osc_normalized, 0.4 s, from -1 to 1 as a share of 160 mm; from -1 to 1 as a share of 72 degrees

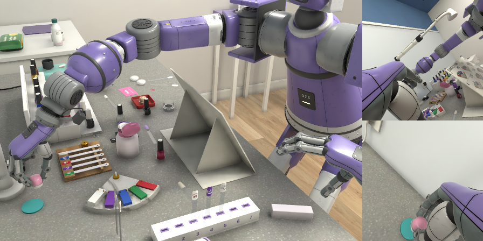R 728 -299 86, 1 -1 -100, 99 -11 1, 20, tips 15 30 124, 23 65 125, 7 65 125, -10 42 56. L 385 192 209, 5 -68 -73, -22 70 -68, 96, tips 15 12 123, 21 -106 124, 4 -106 125, -13 -107 122. Base. Camera 933 425 613, -60 -64 -48, -73 68 1

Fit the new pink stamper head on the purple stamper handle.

[-0.312, 0.140, 0.216, 0.004, 0.000, 0.039, 0.90, 0.000, 0.000, 0.000, 0.000, 0.000, 0.000, 0.000, 0.000, 0.000, 0.000, 0.000, 0.000, 0.000, 0.000, 0.000, 0.000, 0.000, 0.000, -1.00, 0.000, 0.000, 0.000, 0.000, 0.000, 0.000, 0.000, 0.000, 0.000, 0.000, 0.000, 0.000, 0.000, 0.000, 0.000]
